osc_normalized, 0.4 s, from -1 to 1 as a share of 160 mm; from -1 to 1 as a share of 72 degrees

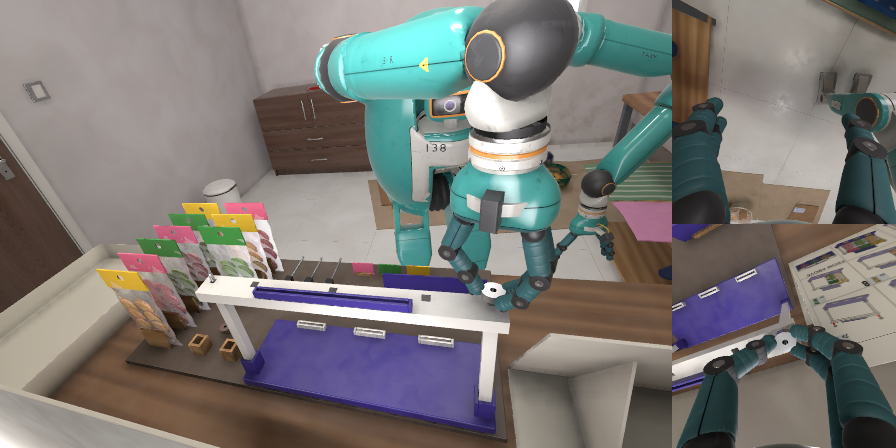R 631 -98 1022, -1 -1 -100, 56 83 -1, 13, tips 0 -16 145, 12 15 146, -12 13 147. L 118 364 589, 0 0 -100, -1 -100 0, 126, tips 0 75 145, 12 -74 147, -12 -74 147. Base. Camera 909 -218 1298, -85 -10 -52, -1 98 -18

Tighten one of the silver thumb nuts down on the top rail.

[0.001, 0.009, -0.001, -0.003, -0.009, -0.645, 1.00, 0.000, -0.003, 0.000, 0.000, 0.000, 0.000, 0.000, 0.000, 0.000, 0.000, 0.000, 0.000, 0.000, 0.000, 0.000, -1.00, 0.000, 0.000, 0.000, 0.000, 0.000, 0.000, 0.000, 0.000, 0.000, 0.000, 0.000, 0.000]
